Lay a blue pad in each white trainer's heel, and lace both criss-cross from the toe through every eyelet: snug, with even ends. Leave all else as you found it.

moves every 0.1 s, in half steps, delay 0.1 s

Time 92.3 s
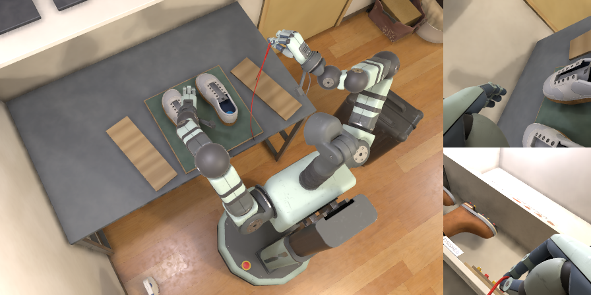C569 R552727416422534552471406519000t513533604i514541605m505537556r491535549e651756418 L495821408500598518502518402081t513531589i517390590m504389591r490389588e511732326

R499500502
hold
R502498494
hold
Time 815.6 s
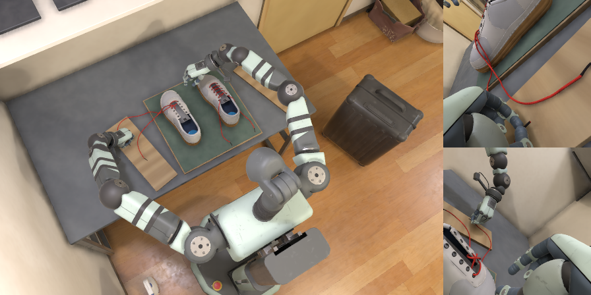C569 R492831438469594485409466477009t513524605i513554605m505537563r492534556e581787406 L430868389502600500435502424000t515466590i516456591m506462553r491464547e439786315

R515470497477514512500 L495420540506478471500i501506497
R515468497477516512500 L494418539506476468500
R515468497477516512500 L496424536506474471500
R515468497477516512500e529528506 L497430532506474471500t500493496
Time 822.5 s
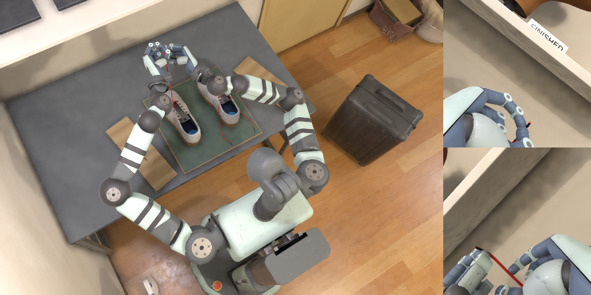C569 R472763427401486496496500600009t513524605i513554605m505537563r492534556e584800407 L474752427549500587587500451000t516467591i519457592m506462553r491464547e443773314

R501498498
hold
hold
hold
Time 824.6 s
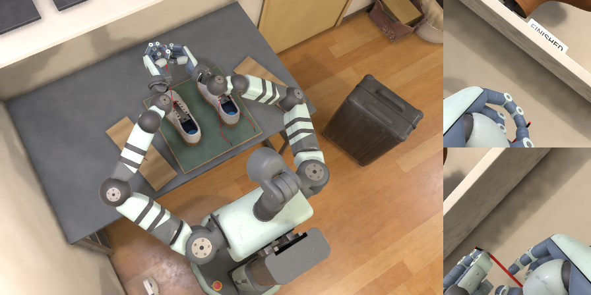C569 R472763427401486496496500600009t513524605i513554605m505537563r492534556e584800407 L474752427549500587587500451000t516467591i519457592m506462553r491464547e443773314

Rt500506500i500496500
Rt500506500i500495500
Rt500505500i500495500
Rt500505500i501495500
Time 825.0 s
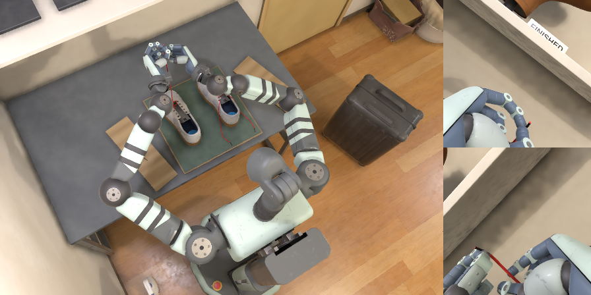C569 R472763427401486496496500600001t513530605i513550605m505537563r492534556e584800407 L474752427549500587587500451000t516467591i519457592m506462553r491464547e443773314

Rt500505500i501495500
Rt500504500i501495500
Rt500505498i500495498m500500499r500500499
Rt500508497i501492497m500500497r500500498
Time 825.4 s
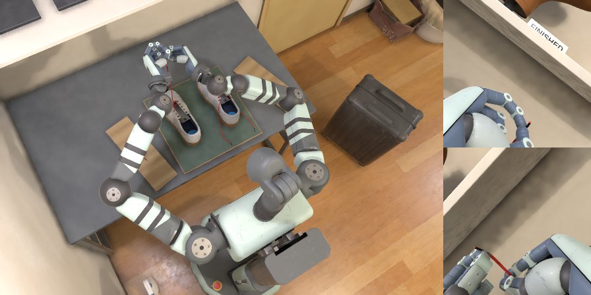C569 R472763427401486496496500600000t513534605i514546606m505537563r492534556e584800407 L474752427549500587587500451000t516467591i519457592m506462553r491464547e443773314

Rt500507498i501494498r500500497
Rt500509498i501494498m500500497
Rt501510498i501494498m500500497r500500498
Ri501494498r500500498
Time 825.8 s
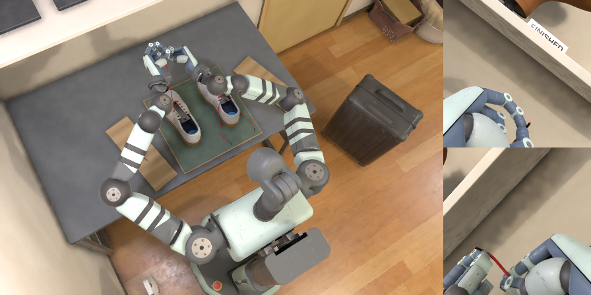C569 R472763427401486496496500600000t512534605i514541605m505537560r492534553e584800407 L474752427549500587587500451000t516467591i519457592m506462553r491464547e443773314

Rt501511497m500500498
Rm500500498r500501498
hold
hold
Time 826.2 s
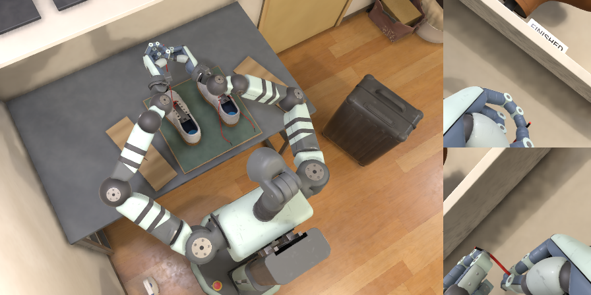C569 R472763427401486496496500600000t512536605i514542605m505537556r492534550e584800407 L474752427549500587587500451000t516467591i519457592m506462553r491464547e443773314

hold
hold
hold
hold
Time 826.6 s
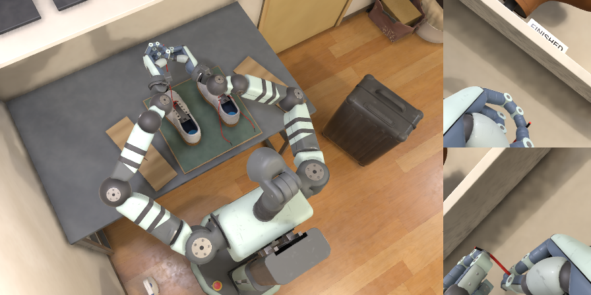C569 R472763427401486496496500600000t512536605i514543605m505537556r492535550e584800407 L474752427549500587587500451000t516467591i519457592m506462553r491464547e443773314

hold
hold
hold
hold
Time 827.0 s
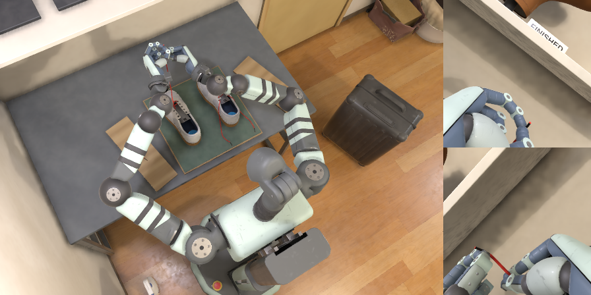C569 R472763427401486496496500600000t512536605i514543605m505537556r492535550e584800407 L474752427549500587587500451000t516467591i519457592m506462553r491464547e443773314

Lt500492496i498506496
Lt500500505i497498506m500500501
Lt499517514i496481514m500501504r500501503
Lt497536513i494460513m500500506r500501504
Lt497538507i497461506m500499506r500500506
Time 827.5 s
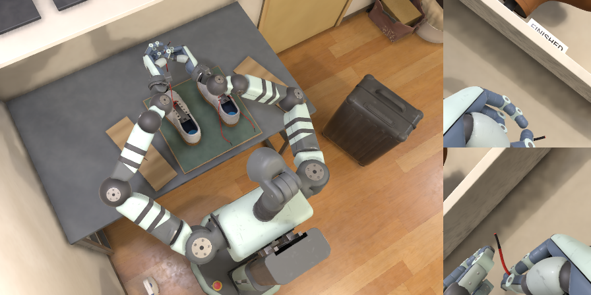C569 R472763427401486496496500600000t512536605i514543605m505537556r492535550e584800407 L474752427549500587587500451007t516474601i517447603m506463555r492465548e443773314

Lt499528500i497475499m500500505r500501505
Lt499515498i498488497m500501504r500501504
Lr500501503
hold
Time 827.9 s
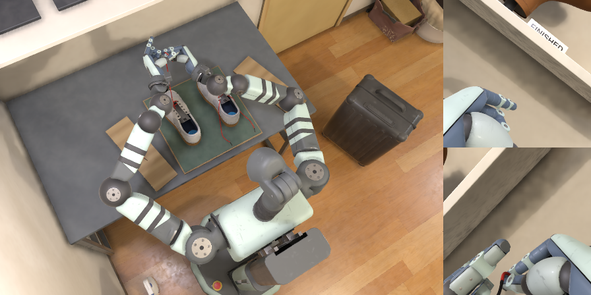C569 R472763427401486496496500600000t512536605i514543605m505537556r492535550e584800407 L474752427549500587587500451058t513509604i513413604m506463562r492466554e443773314

hold
hold
hold
hold
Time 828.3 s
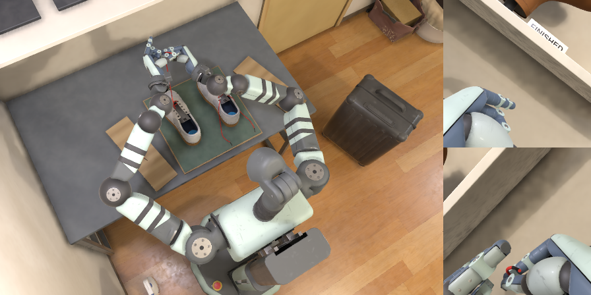C569 R472763427401486496496500600000t512536605i514543605m505537556r492535550e584800407 L474752427549500587587500451060t513510603i513411604m506464562r492466555e443773314

R508502512501500498500 L494498482t500495501i500501500
R515508528505498494500 L484500469t500491501i500504501
R526516553509496486500e529498503 L473510457501506508500t500489501i500507501
R535522573511494480500e536494504 L467526455499514517500t500489500i500509501
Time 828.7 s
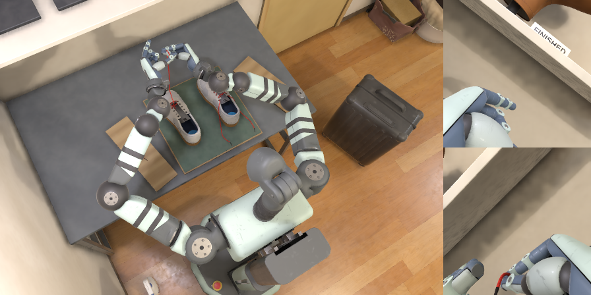C569 R473765431401489494495498600000t512536605i514543605m505537556r492535550e586800407 L472752424550500587587501450053t513504604i513414605m506464562r492466555e441773312

R541526588513494477500e537490505 L468540466498520524500t500489500i500510500
R544528594515492476500e530488501 L471546479499522530500t500489500i500511500
R544530594513492475500 L475548487499524533500t500488500i500511500
R545530589513492475500 L476546488499524533500t500488500i500511500
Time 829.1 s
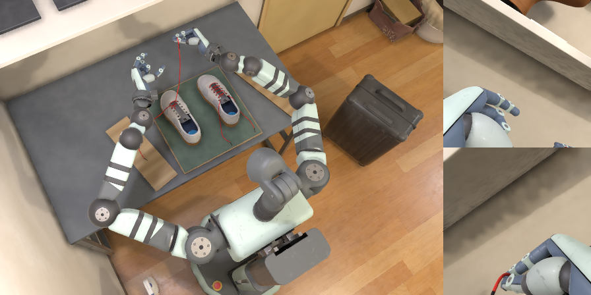C569 R482771449401507489489490599000t512536605i514543605m505537556r492535550e593798408 L465761417560511579578516439033t513491604i513427605m506464562r492466555e435779301

R541536576516492472500 L475546487499524533500t500490500i500511500
R532544558517490470500 L476548485499524533500t500492500i500511500
R523552538518490468500 L476546485500524534500t500498500i500506500
R515556520521490468500 L475548487500524534500t500497499i500505499m500500499r500500499
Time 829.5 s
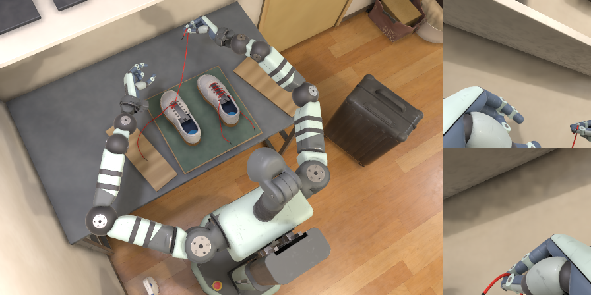C569 R489780464405528485479482596000t512536605i514543605m505537556r492535550e595793408 L460772415568526568560533427015t513479605i513440605m506464562r492466555e432784295

R512558507520492467500 L476546488499524533500t500501500i500501500m499500500r500501500
R508558499518492468500 L480546489499524533500t500497500i500503500r500501500
R508560494518490468500 L485546490499524533500t500498500i500502500r500500501
R508560494518490468500 L488550493499524533500t500491498i501508498m500500498r500499498
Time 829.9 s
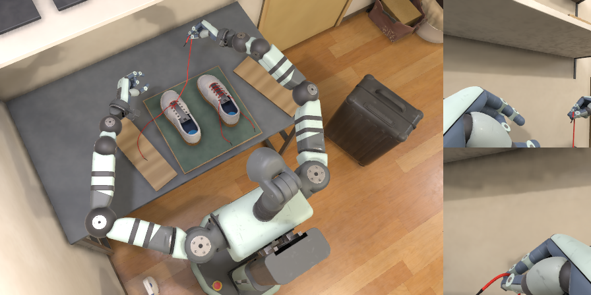C569 R491794466415551485468475592000t512536605i514543605m505537556r492535550e595790408 L455782412570543557538545419012t513478604i513443605m505464562r492467555e432786294

R507560495518490468500e486500499 L491550495499524533500t500499500i500501500m501500500r500499500
R505562494518490468500 L494552498499524533500t500499500i500501500
R505562494518490468500 L497550500499522533500t500495499i500504499m500500499r500500499
R505562491518490468500 L500552503499522533500t499501501i499500501m500499501r500500501
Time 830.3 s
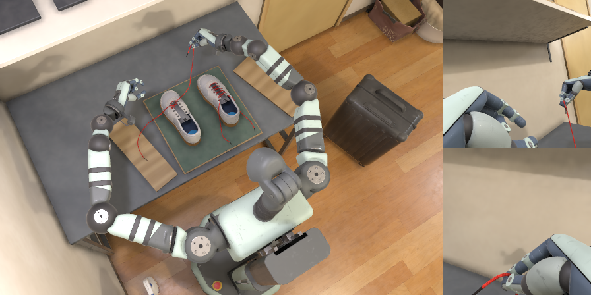C569 R493807465431571487456472585000t512536605i514543605m505537556r492535550e593789408 L453794411567559545512551415007t513474604i513446605m506464562r492466555e432785297

R503558484518492468500 L503552503499522533500t500498500i500502500r500501500
R499558476518492468500 L506556505499524533500t500504501i500497501r500500501
R497556463517490470500 L511556506499524533500i500498500
R493554452517490470500 L515556510499524533500
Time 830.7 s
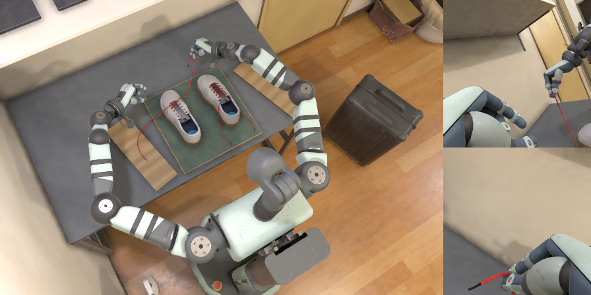C569 R493821462449586493444473579000t511536605i514543605m505537556r492535550e591788407 L453806412557574535486551415006t513474604i513447605m506463562r492466555e435784303

R487544443515492476500 L517556511499522533500
R485534436512494479500e486504499 L518558512499522533500
R485530433511496483500 L520560511499524533500
R485530433511496483500 L520558511499524533500
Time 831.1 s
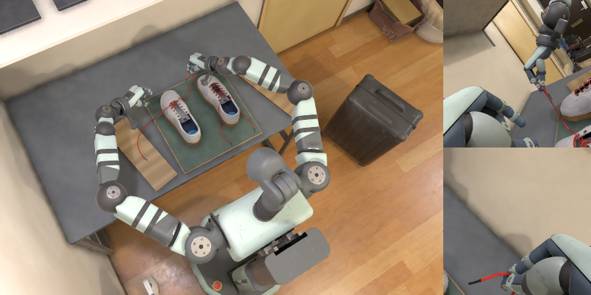C569 R491830450465594500436476573000t511536605i514543605m505537556r492535550e589788407 L455819415543586526461544419009t513476604i513446605m506463562r492466555e438782312

R484530435510494482500 L518556512500522531500
R483526436508494484500 L517552511501520530500
R488522446509496486500 L512542507501516524500
R490516458506498489500 L510528503499512517500
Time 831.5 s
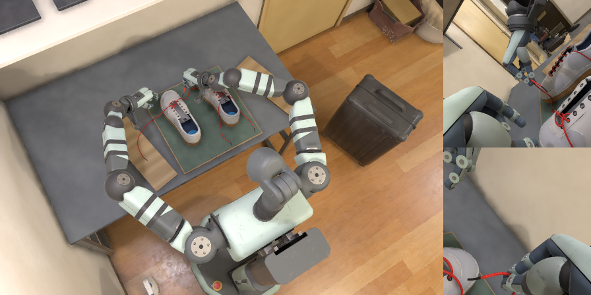C569 R487836438476597506430479569000t511536605i514543605m505537556r492535550e585787407 L458831418527594521440534427009t513476604i513445605m506463562r492466555e444782320

R497508479502498494500 L507512501
R499502492
hold
hold
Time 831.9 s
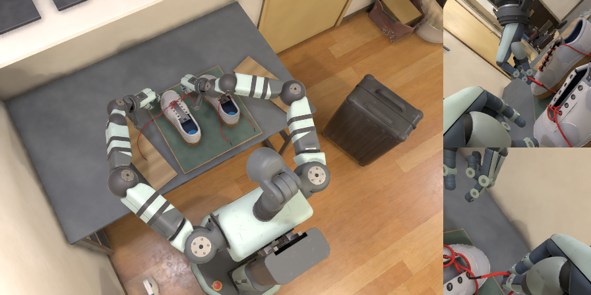C569 R486838434480598507429480568000t511536605i514543605m505537556r492535550e582786406 L459833418523595520436530429009t513476604i513445605m506463562r492466555e446781323

hold
hold
hold
hold
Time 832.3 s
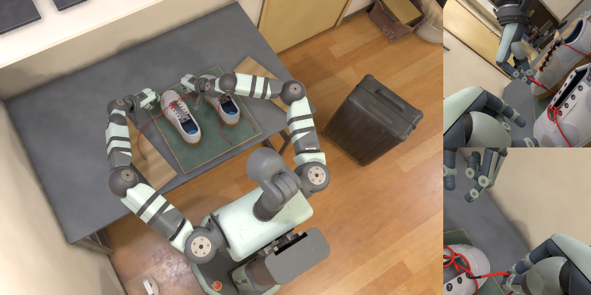C569 R486838434480598507429480567000t511536605i514543605m505537556r492535550e582786406 L459833418523595520436530429009t513476604i513445605m506463562r492466555e446781323

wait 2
R501500498496498502500
R500504503491494505500
R499510507482490509500
R497514510474486512500
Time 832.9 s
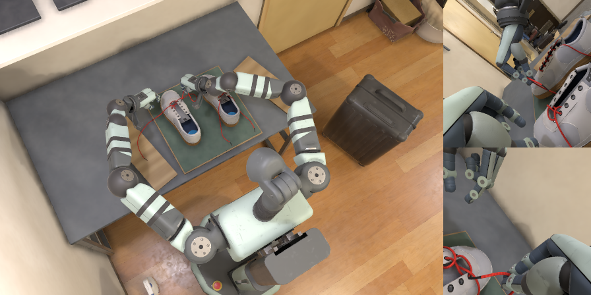C569 R486839434477597502427482566000t511536605i514543605m505537556r492535550e583787406 L459833418523595520436530429009t513476604i513445605m506463562r492466555e446781323

R497514510473484514500
R497514510476486514500
R498514506484490510500
R499514502492496504500
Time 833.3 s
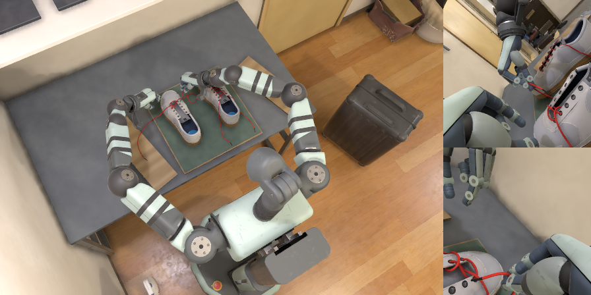C569 R485842436469594482422486562000t511536605i514543605m505537556r492535550e585792407 L459833418523595520436530429009t513476604i513445605m506463562r492466555e446781323

R501510498497498500500
hold
hold
hold
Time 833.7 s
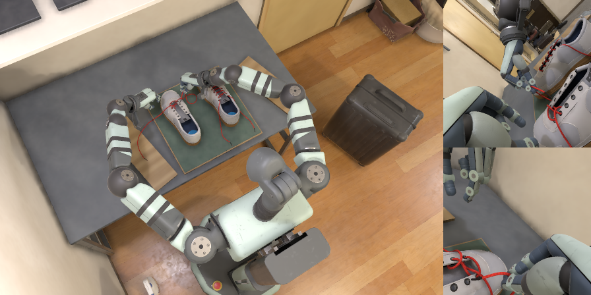C569 R485844436469593480422487561000t511536605i514543605m505537556r492535550e584794407 L459833418523595520436530429009t513476604i513445605m506463562r492466555e446781323

hold
R501502496
R501504493
R501504493
R500502497
R500502497
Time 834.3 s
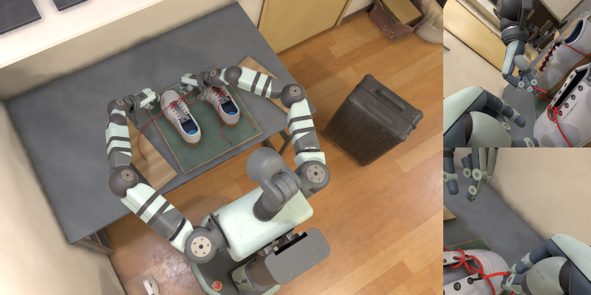C569 R484845436469593480421487561000t511536605i514543605m505537556r492535550e584794407 L459833418523595520436530429009t513476604i513445605m506463562r492466555e446781323

R501502496
R499502494
R499504494
R499506494
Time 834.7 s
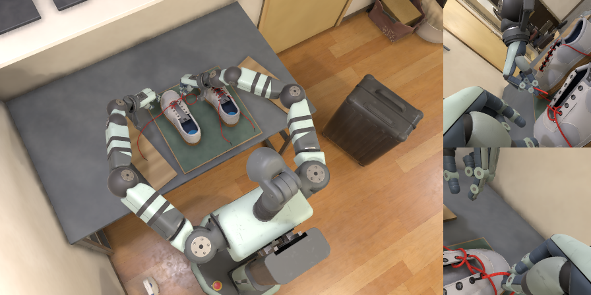C569 R484845435469593480422487561000t511536605i514543605m505537556r492535550e584794407 L459833418523595520436530429009t513476604i513445605m506463562r492466555e446781323

R499506494
hold
hold
hold
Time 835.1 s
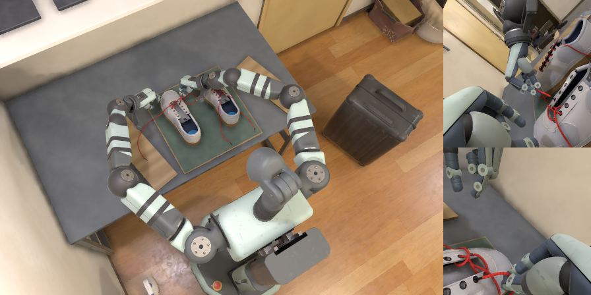C569 R484847435469593480422487561000t511536605i514543605m505537556r492535550e584795407 L459833418523595520436530429009t513476604i513445605m506463562r492466555e446781323

R503502497503500503500
R505504497509498505500e510518503
R508510496518496507500
R509512495522496508500
R505512491521496507500
